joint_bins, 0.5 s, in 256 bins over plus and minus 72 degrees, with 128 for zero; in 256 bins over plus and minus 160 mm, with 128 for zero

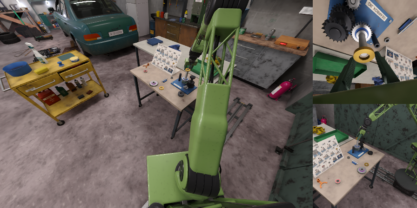R joints 16 43 95 9 20 -16, 965 -246 198, 38 -5 -92, 13 99 0, 52. Torso joints 676. Base. Camera 17 187 793, 64 -7 -76, -11 -99 0

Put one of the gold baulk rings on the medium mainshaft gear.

128 132 130 131 123 125 99 128 128 128 128
